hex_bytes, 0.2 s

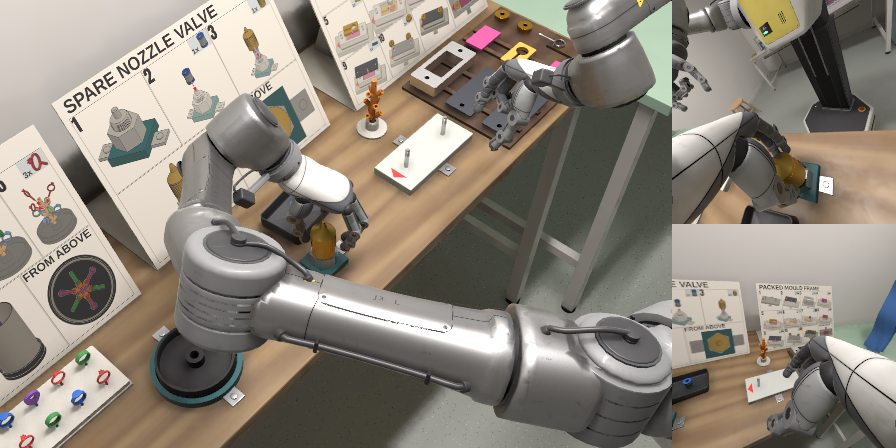R 224 844 875, -46 89 -7, -17 -1 99, 38, tips 12 13 134, 16 88 135, 6 47 80, -11 43 71. L -17 971 757, -1 100 -1, -100 -1 6, 45, tips 14 -20 134, 26 -81 135, 7 -82 135, -11 -43 71. Camera 1887, 0 78 63, 100 0 0

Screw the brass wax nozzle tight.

8008008008008008009F880080080080080080080080080080080080080780180180C8052D7908800800800800800800800800800800800800
